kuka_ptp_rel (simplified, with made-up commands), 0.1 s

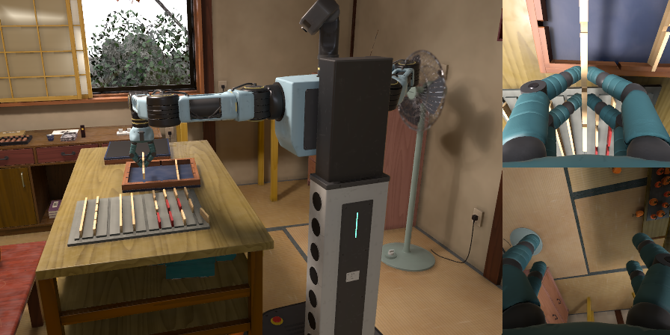R joints 106 57 -105 108 98 -86 -26, 458 -237 151, 0 0 -100, 26 97 0, 102, tips 18 -59 131, 19 59 131, -19 59 131, -19 -59 131. L joints 89 97 -92 95 -91 86 -98, 373 549 107, 1 1 -100, -12 -99 -1, 0, tips 18 5 130, 19 -10 131, -19 -10 130, -19 6 130. Torso joints 620. Base. Camera -1193 705 587, 89 -32 -31, -34 -94 0

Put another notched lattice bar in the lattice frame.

R: PTP_REL {A1 0.01, A2 0.03, A3 0.00, A4 0.05, A5 0.00, A6 -0.01, A7 0.02}
R: GRIP(101.9)
L: PTP_REL {A1 -0.52, A2 -3.87, A3 0.34, A4 -2.16, A5 -0.04, A6 -0.18, A7 1.71}
